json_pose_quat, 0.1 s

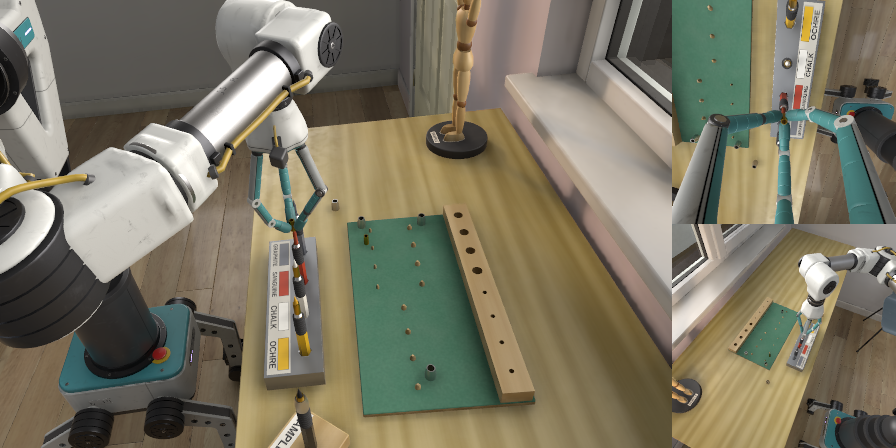R 465 -233 904, 0 0 -100, -88 47 0, 5, tips 0 -9 199, 8 5 199, -7 5 199. Base. Camera 499 -843 1411, 4 76 -65, 99 -12 -8
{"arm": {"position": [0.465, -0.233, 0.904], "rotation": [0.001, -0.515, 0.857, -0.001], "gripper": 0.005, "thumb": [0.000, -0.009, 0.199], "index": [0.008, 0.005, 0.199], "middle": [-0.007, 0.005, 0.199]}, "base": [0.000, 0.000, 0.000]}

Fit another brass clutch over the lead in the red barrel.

{"arm": {"position": [0.465, -0.234, 0.887], "gripper": 0.000, "thumb": [0.000, -0.003, 0.197], "index": [0.000, -0.001, 0.196], "middle": [0.000, 0.001, 0.196]}}
